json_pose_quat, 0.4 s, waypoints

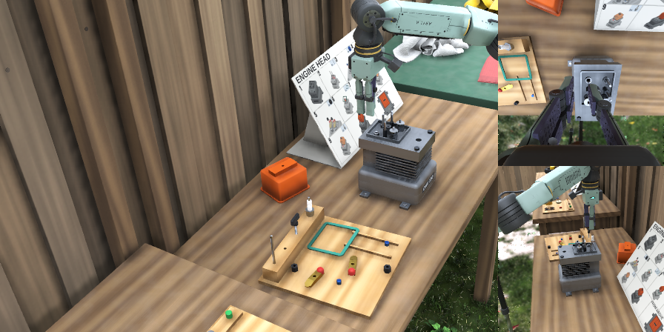R 674 105 261, 0 0 -100, 40 -92 0, 22. Base. Camera -440 1065 1088, 73 -39 -56, -53 -84 -11
{"arm": {"position": [0.674, 0.105, 0.261], "rotation": [0.001, 0.979, 0.202, 0.000], "gripper": 0.022}, "base": [0.000, 0.000, 0.000]}

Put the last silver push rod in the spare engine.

{"arm": {"position": [0.627, 0.260, 0.240]}}
